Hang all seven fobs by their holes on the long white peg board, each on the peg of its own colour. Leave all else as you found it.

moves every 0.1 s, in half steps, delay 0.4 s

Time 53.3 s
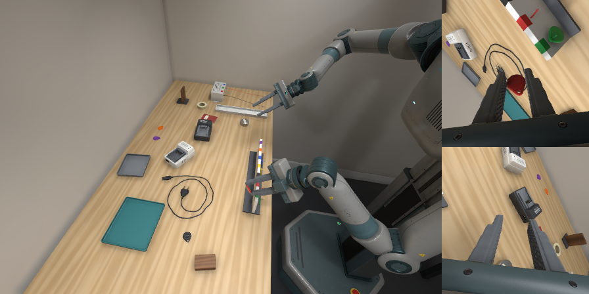C545 R550653474418557493453442567042e662589535 L534662364440574531548564440031e636660311

L578562524422556496500
L554586522438546492500
L528600520456532492500
L504590516478518494500e492498498
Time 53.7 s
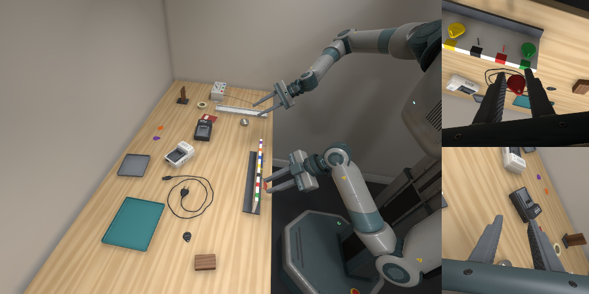C545 R550653474418557493453442567042e662589535 L552665369439578509511520403031e634659304

L492566512
L490536506
hold
hold
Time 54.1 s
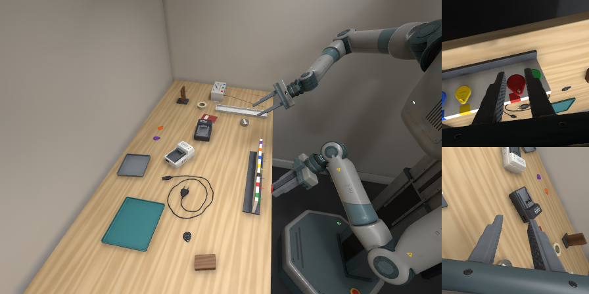C545 R550653474418557493453442567042e662589535 L561681374442582495485484403031e629658304

hold
L496490500
L488484502
L484484502
